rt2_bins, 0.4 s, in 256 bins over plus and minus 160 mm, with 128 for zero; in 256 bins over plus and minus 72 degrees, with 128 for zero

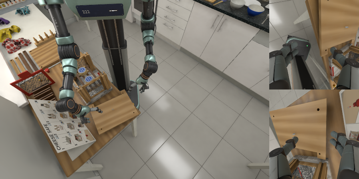R 506 -125 898, -6 36 -93, 39 -85 -35, 89, tips 0 -54 146, 12 53 147, -12 53 147. L 317 159 880, 20 -43 -88, 26 -84 48, 90, tips 0 54 145, 12 -53 147, -12 -53 147. Base. Camera 812 147 1734, -51 1 -86, 4 100 -2

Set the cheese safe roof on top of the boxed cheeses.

0 125 132 120 130 127 132 73 128 128 128 128 128 128 128 128 128 179 95 140 111 127 136 73 128 128 128 128 128 128 128 128 128 128 128 128
